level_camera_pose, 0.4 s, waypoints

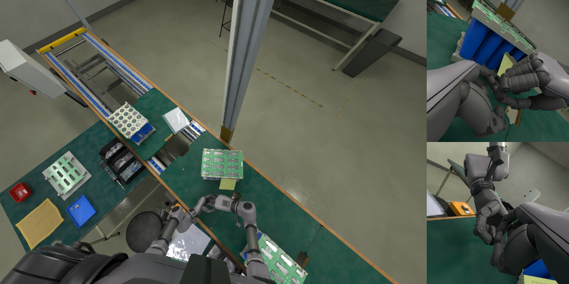R 11 946 -32, -36 92 13, -90 -38 21, 0, tips 16 37 108, 21 52 109, 5 44 69, -12 42 60, -27 39 55. L 15 953 -35, 94 34 -4, 2 -17 -99, 8, tips 15 -30 109, 22 -62 110, 5 -44 73, -11 -40 65, -27 -37 59. Base. Camera 1829, 0 93 36, 100 0 0
R503736242464592513410462521000t500500500i500500500m500500500r500500500l500500500 L504738241594534496502483401008t500500500i500500500m500500500r500500500l500500500 B500500500

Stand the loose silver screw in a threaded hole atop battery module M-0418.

R503735242t500501500i500498499m500500501 L504738241594534496502483401007l500500501
